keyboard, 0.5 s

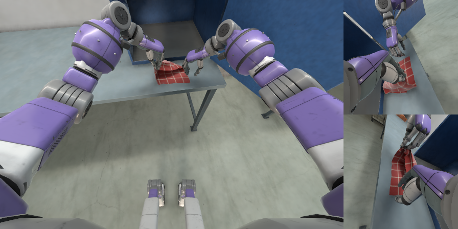R 104 427 472, 0 100 0, -96 0 29, 27, tips 15 26 124, 21 68 125, 4 68 125, -13 68 122. L -68 368 450, 0 100 0, -94 0 -33, 0, tips 14 -42 125, 23 -48 125, 4 -49 127, -13 -47 122. Base. Head 0 62. Camera 1284, 0 88 47, 100 0 0

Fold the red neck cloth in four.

R> a27 f34 s5 q11 L> a16 r1 s2 q1
